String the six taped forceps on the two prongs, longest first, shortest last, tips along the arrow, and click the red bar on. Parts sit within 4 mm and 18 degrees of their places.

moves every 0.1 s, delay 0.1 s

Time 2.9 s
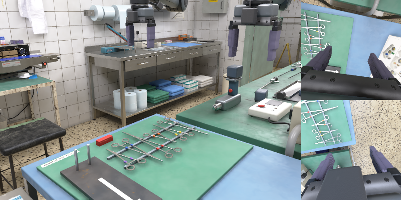C518 R489526497500600500427500568094e527483577 L565526425500600500573500432094e610483499

hold
B500500498
B500501493
B500503486
B500505479
B499506472
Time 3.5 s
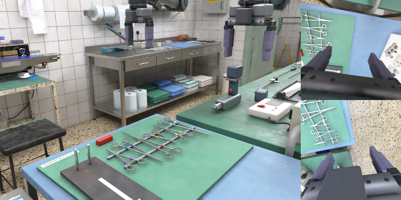C518 R486526500500600500429500571094e528483580 L560526426500600500571500429094e607483498

B499507465
B500508458
B500509452
B499510447
B499511442
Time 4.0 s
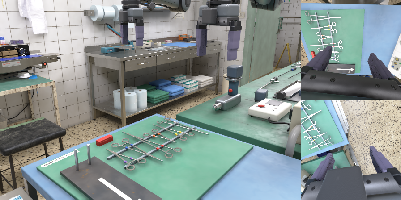C518 R478526517500600500442500582094e532483588 L538526432500600500558500418094e596483495

B500512437
B500513433
B499514429
B499515425
B500515423
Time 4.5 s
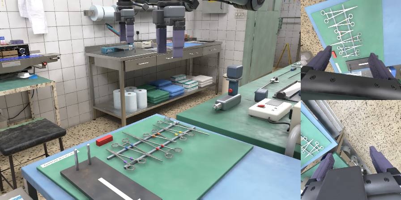C518 R470526546500600500466500594094e542483601 L506527448500600500534500406094e579483493

B500515421
B500516419
B499516418
B499516418
B500516418
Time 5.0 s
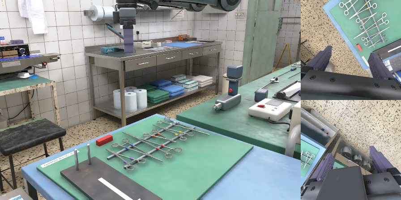C518 R472526582500600500496500600094e556483611 L475526477500600500504500400094e559483498

B500516419
B500516420
B499515423
B499514426
B500514429
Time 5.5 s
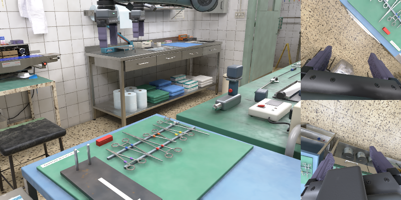C518 R483526614500600500527500596094e573483617 L455526513500600500473500404094e541483508

B500513432
B499512437
B499511442
B500511447
B500510452
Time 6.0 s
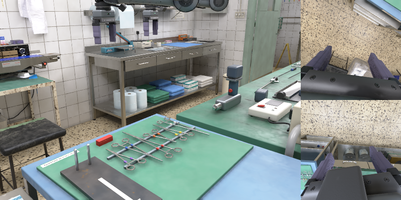C518 R499526636500600500549500587094e587483617 L448527544500600500451500413094e530483519

B499508458
B499506465
B500505472
B500504479
B500503485
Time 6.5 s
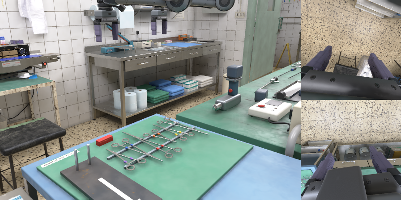C518 R509526646500600500559500580094e594483616 L447526562500600500441500420094e525483526

B500502492
hold
hold
hold
hold
hold
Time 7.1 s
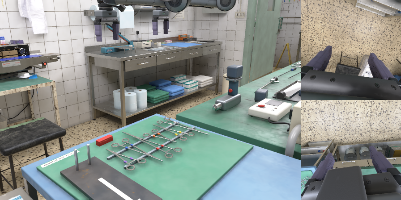C518 R510526647500600500561500580094e595483616 L447526564500600500439500420094e525483527

L499500499500501501500
L496500498500502502500
L493499496500504504500
L489498494500508506500
L486497492500511508500
L483496491500513510500
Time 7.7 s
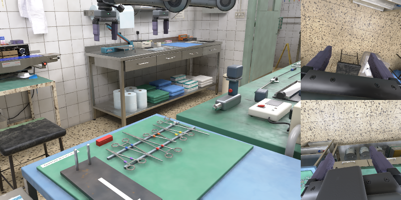C518 R510526647500600500561500580094e595483616 L443526561492600500432495426094e524484522

L482495491499516512500e499505476
L481494491498520514500e499505471
L482493493497524515500e498504469
L483491495496527516500e497502467
L487491498495531517500e497501463
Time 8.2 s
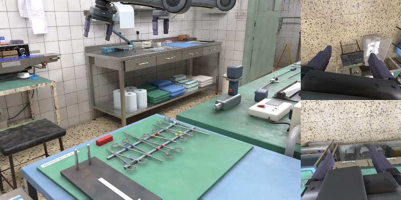C518 R510526647500600500561500580094e595483616 L433522557468595504414473457094e522486507

L492492500494533517500e497499460
L497493501493532516500e496496459
L498495497492528514500e494492458
L497498490492523512500e493488458
L497503483491519510500
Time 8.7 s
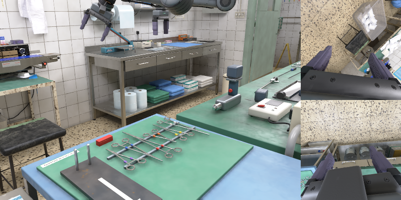C518 R510526647500600500561500580094e595483616 L430519555447584516417445514094e520482484

L498507477490517509500
L499509474490517508500e492477455
L502510472489518508500e491472456
L505511471488518507500e492469458
L508513471487519505500e492465462
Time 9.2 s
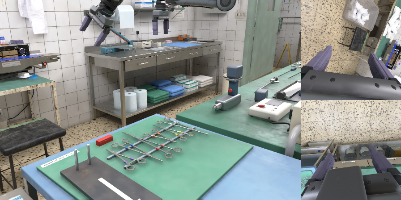C518 R510526647500600500561500580094e595483616 L430523542440578519439440552094e516469460

L511513470487521504500e492462465
L514513468487521503500e492459467
L518514465487521502500e491456470
L520513465487522501500e491454475
L522512463487522499500e491453480
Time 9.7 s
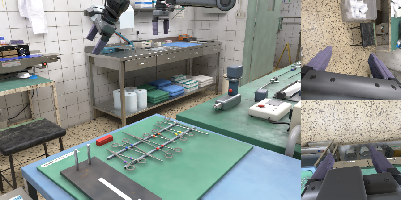C518 R510526647500600500561500580094e595483616 L438531524444579522470455584094e511445443

L524511461487522498500e491452485
L525509459487521497500e490451490
L527507458488520496500
L527505458488520495500
L528502457488519494500
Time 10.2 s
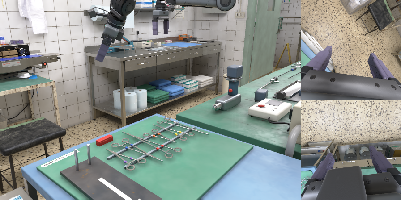C518 R510526647500600500561500580094e595483616 L453536502458588523506478597094e506418437

L527498457489518494500
L526495458490517493500
L525493459491516493500
L523491462492515493500
L522489464492513493500
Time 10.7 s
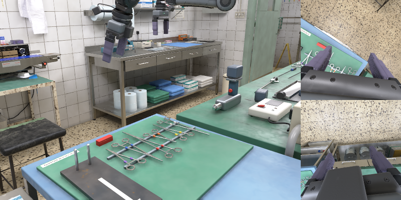C518 R510526647500600500561500580094e595483616 L467533479476596516537494593094e501395443

L520487466492512493500e493469518
L518486469493511493500e493472519
L516485472494510493500e495477517
L515485475495509494500e496480516
L513486479495507495500e496483516
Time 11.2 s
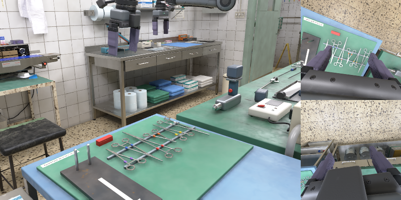C518 R510526647500600500561500580094e595483616 L478525462491599507556499583094e498381453

L510487482496506496500e496485516
L508489485497505496500e497488513
L507491488497504496500e497492511
L506493491498503497500e498493509
L504495494499502499500
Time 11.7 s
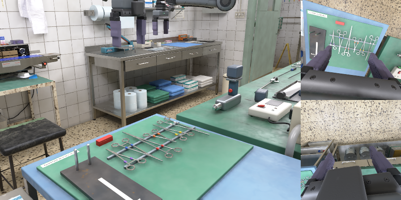C518 R510526647500600500561500580094e595483616 L483519453499600501564500577094e496374459

L502497497499501499500
hold
hold
hold
L500510500500500500460
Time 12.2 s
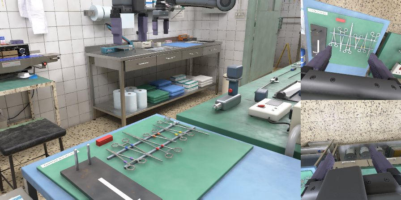C518 R510526647500600500561500580094e595483616 L484518452500600500565500576094e496374460

L500520500500500500460
L501529499500500500460
L499533500500500501460
L500529500500500500460
L500521500500500500460
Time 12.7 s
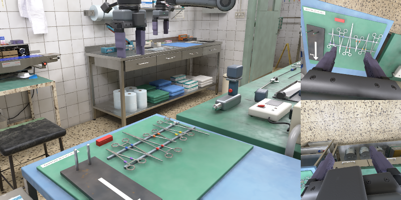C518 R510526647500600500561500580094e595483616 L484532452500600500565500576056e495388453

L500510500500500501472
L500503500
hold
hold
hold
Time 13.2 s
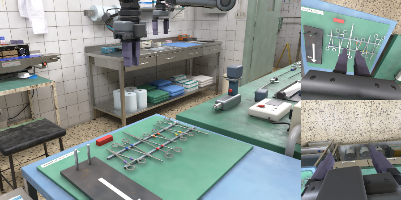C518 R510526647500600500561500580094e595483616 L484536452500600500565500576020e495391451

R500503500 L500502500
R500508500e500507500 L500507500e498507502
R500513500e500515500 L501513500e498513503
R500517500e500520500 L500518500e499518502
R500521500e500521500 L500522500e500522499
R500526500e501521500 L500526500e501526497
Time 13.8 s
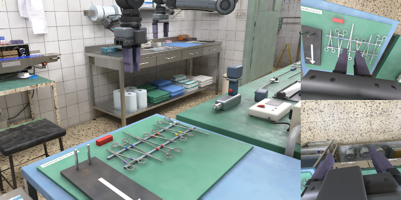C518 R510533647500600500560500580094e595491616 L484543452500600500565500576020e495399451

R501526500e501521499 L500525500e501526497
R500522500e500520500 L500522500e500522499
R499519500e500520500 L500520500e500520500
R500520500e500520500 L500520500e500520500
R500519500e500520500 L501519500e500519501
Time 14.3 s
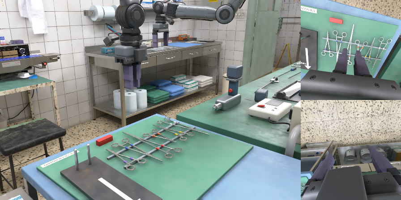C518 R510546647500600500561500580094e595502616 L484556452500600500565500576020e495412451

R500519500e500520500 L500519500e500520501
R500519500e500520500 L500519500e500519501
R500520500e500520500 L500520500e500520500
R500520500e500520500 L500520500e500521500
R500520500e500520500 L500520500e500520500
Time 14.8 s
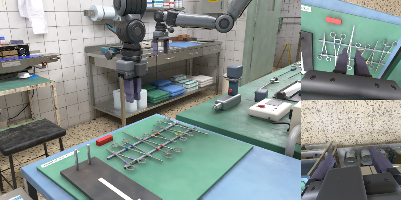C518 R510557647500600500561500580094e595513616 L484567452500600500565500576020e495423451

R500520500e500520500 L500520500e500520500
R500519500e500520500 L500519500e500519500
R500519500e500520500 L500519500e500519500
R500520500e500520500 L500520500e500520500
R500520500e500520500 L500520500e500520500
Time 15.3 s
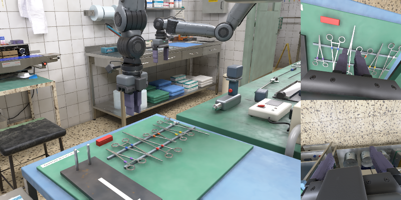C518 R510568647500600500561500580094e595525616 L484578452500600500565500576020e495434451

R500519500e500520500 L500519500e500519501
R500516500e500520501 L500516500e499516503
R500511500e499517501 L500511500e499511504
R500506500e500510501 L499506500
hold
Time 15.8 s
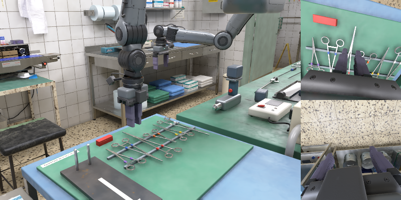C518 R510577647500600500561500580094e595534616 L484586452500600500565500576020e495441452

hold
hold
hold
hold
L501509500
L502517501
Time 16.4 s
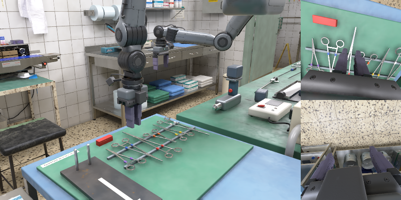C518 R510577647500600500561500580094e595534616 L484587452500600500565500576020e495443451

L502521501
L501520501
L500516500
L500511499
L500505500
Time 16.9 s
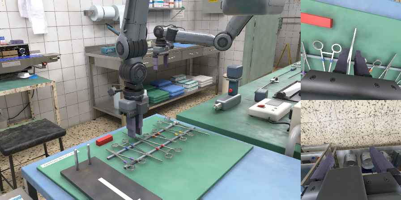C518 R510577647500600500561500580094e595534616 L484597452500600500565500576020e498453445

hold
L499500500
L500500500500500499479
hold
hold
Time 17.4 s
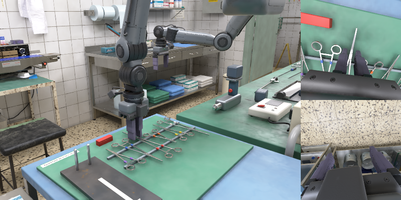C518 R510577647500600500561500580094e595534616 L485597452501600500565499576020e498453445

hold
hold
hold
hold
hold
hold
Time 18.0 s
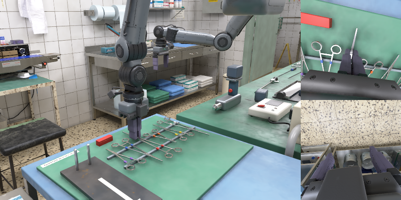C518 R510577647500600500561500580094e595534616 L484597452500600500565500576008e498453445

hold
L500487498
L499474492
L497474474499496500500
L498480458500491500500
L500484450500488500500
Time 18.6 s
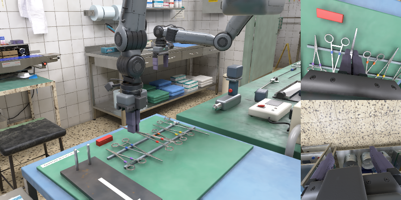C518 R510577647500600500561500580094e595534616 L484587442500600500560500580008e496443450

R500500500 L499486448500487500500
L497486448500485500500
L497486448500484500500
L498486448499484500500
L499487448499484500500
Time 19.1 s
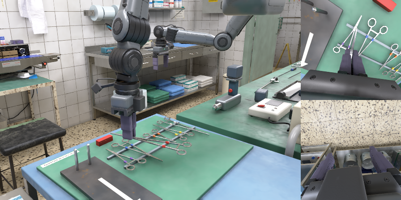C518 R510577647500600500561500580094e595534616 L483579413500600500534500594008e500442446

L498490448500484500500
L498494448500485500500
L498499448499486500500
L498503449499488500500
L498504458500492500500
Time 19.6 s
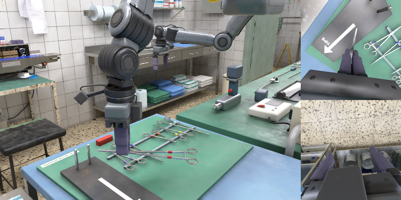C518 R510577647500600500561500580094e595534616 L483577384500600500507500600008e506454437

L499503470500492500500
L499501484499481500500
L499500495499468500500
L499500499499459500500
L500500500499455500500
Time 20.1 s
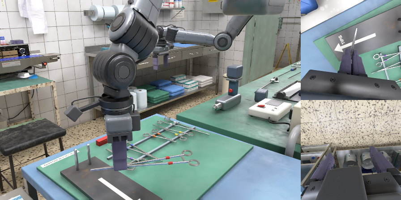C518 R510577647500600500561500580094e595534616 L482578376500600500461500592008e509461434

L500499500500454500500
L500499500500454500500
L500500500500453500500
L500500500500453500500
L501500500500453500500
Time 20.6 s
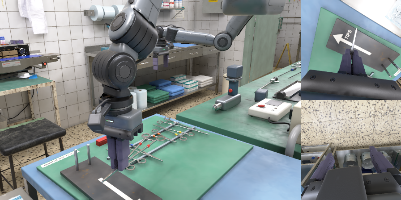C518 R510577647500600500561500580094e595534616 L482578376500600500404500527008e510460434

L501500500500453500500
L500500500500454500500
L499499500501454500500
L500499500501457500500
L500500500500463500500
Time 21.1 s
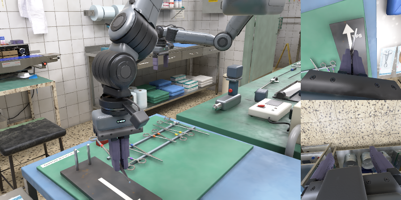C518 R510577647500600500561500580094e595534616 L482578376500600500417500444008e511460433

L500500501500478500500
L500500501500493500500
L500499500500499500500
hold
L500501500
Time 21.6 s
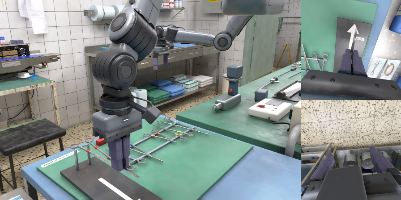C518 R510577647500600500561500580094e595534616 L482578376500600500430500428008e511459433

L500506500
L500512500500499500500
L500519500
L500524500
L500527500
